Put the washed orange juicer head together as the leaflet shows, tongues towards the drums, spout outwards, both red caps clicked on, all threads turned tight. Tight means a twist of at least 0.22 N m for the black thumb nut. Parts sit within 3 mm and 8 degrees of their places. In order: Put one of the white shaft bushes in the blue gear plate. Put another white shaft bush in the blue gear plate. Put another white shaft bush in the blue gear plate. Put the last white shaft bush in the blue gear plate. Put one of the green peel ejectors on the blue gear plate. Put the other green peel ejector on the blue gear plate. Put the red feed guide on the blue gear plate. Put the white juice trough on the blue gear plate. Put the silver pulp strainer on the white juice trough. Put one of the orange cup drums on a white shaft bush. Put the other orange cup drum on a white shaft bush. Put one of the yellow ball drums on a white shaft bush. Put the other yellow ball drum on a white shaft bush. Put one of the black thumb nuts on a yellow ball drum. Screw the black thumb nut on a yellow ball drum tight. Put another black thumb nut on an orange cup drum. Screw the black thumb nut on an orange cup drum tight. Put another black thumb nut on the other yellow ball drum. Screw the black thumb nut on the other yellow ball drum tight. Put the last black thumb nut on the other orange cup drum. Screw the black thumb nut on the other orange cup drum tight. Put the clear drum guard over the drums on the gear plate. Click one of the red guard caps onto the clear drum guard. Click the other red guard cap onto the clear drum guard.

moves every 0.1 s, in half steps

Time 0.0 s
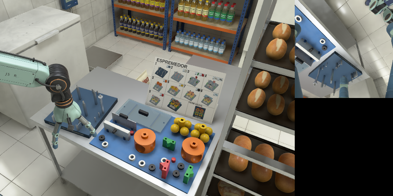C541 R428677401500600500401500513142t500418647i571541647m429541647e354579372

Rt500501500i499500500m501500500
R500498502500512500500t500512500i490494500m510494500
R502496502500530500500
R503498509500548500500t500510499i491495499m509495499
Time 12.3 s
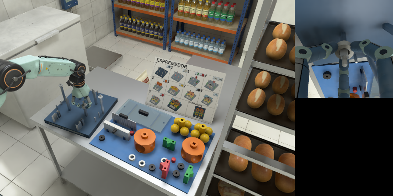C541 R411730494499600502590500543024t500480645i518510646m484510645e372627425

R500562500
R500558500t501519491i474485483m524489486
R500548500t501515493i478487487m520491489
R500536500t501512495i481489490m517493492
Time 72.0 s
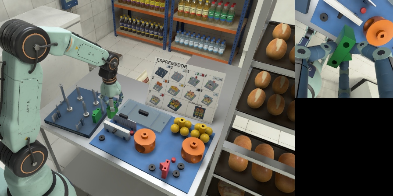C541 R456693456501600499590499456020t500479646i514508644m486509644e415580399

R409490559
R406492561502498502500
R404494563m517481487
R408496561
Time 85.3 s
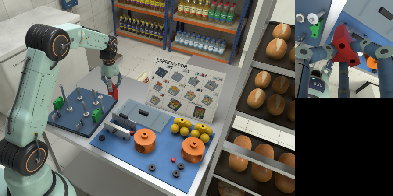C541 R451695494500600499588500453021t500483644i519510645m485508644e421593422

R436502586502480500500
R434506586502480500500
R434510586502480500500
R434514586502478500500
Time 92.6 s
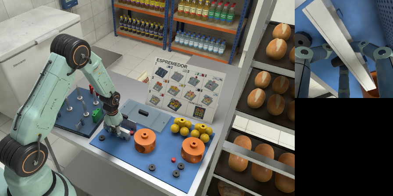C541 R456747462502600503600498501022t500481646i516509646m484510646e434605430

Rt500504500i496498500m504498500
Rt500501501i500500502m500500502
Rt500499502i506504503m496502503
Rt500502501m496502501
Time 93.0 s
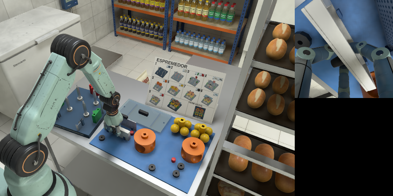C541 R456747462502600503600498501016t500485646i515509646m486508646e434605430

Rt500503501
Rt500504500
Rt500505500
Rt500505500
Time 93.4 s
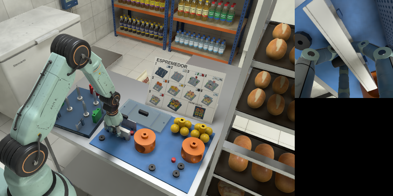C541 R456747462502600503600498501016t500490647i517510646m484509646e434605430

Rt500505500
Rt500505500
Rt500507496i491494496m509495496
Rt500515490i479488488m521488488
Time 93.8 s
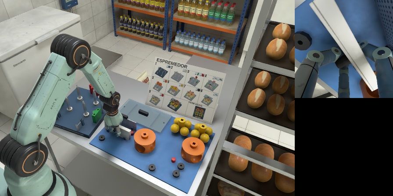C541 R456747462502600503600498501006t500497645i513508645m488507644e434605430

Rt500521485i471483480m529483480
Rt500515490i479487486m519489487
Rt500513492i483489489m514491491
Rt500512493i484489490m512492492
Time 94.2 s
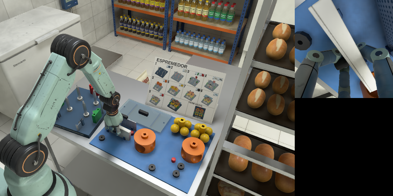C541 R456747462502600503600498501000t500497644i511507644m493505643e434605430

hold
Ri484489489
Rt500513492
R500494500
R500474500
R498448500
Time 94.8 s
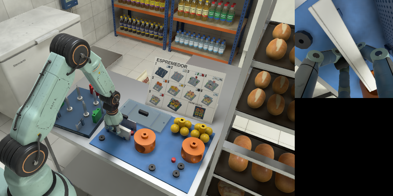C541 R456744462502600502600498501000t500497644i511507645m493505643e433604428

R487424502
R473412503500498500500t500515490i481488487m515490489
R448416509500496500500t500517488i479486484m518489486
R425432513500496500500t500519486i477484482m520487484
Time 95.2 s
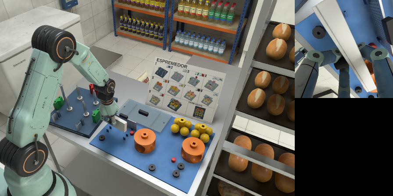C541 R450727463502600503600498502000t500498644i511507644m493505643e424592419

R408448517
R400462517500498500500i477484482m520487484
R395476519500496500500t500519487
R393486520
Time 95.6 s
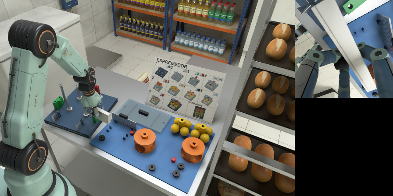C541 R429718467503600503600497504000t500498644i510507644m493505643e412586414

R391496520500498502500
R391504520500498502500
R393512518500496502500
R393518518
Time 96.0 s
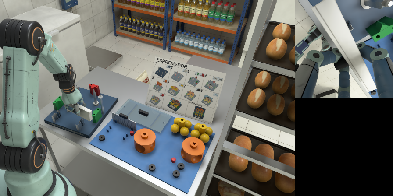C541 R405718471503600503600496507000t500498644i510507644m493505643e404586417

R406528518502498500500
R420536515502496500500
R450540508
R475536504
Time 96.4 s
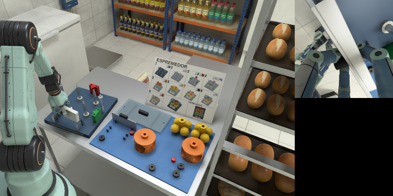C541 R388725474504600504600496509000t500498644i510507644m493505643e396590424

R491522503
hold
R500500500500498500500
R500500498
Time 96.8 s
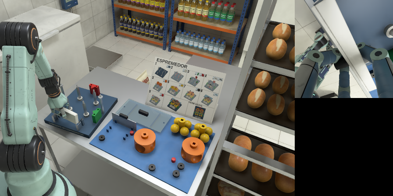C541 R387728474503600504600496509000t500498644i510507644m493505643e396592427

hold
Rt500520486i478483483
R498502500502496498500
R496506499503494496500
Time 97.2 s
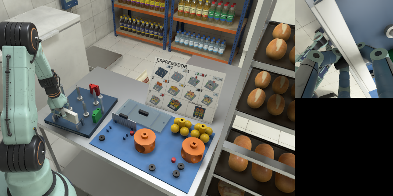C541 R387728474504600504599496511000t500498644i511507644m493505643e396592427

R496508499503492494500
R498506498505492493500
R498506498505492495500
R496506497503492494500
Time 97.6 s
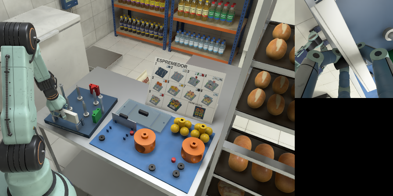C541 R386730474508599508598491516000t500498644i511507644m493505643e394592427

R498510500503494496500
R500514500
R502516500
R500522500
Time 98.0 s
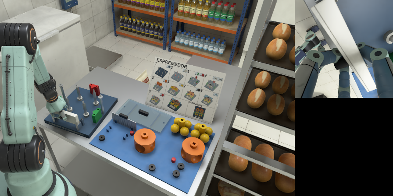C541 R386733474509599509598489519000t500498644i511507644m493505643e393594429

R500532500
R500538500t499519486i480484484m519488485
R500536500t500516489i482485486m517489487
R500528500t500515490i483486487m516490488
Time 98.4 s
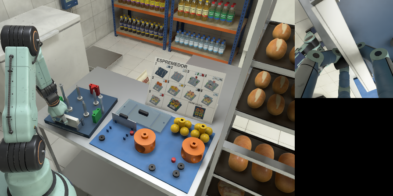C541 R386741474509599509598489519000t500498644i511507644m493505643e392599435

R500514500t500515491i484486489m515490490
Rt500514491i485487489m514491490
R500502500
Rt500514492i486488490m513491491
Rt500510494i490491493m510494494
Rt500503498i496497498m503498498
Rt500499500i501500500m499500500
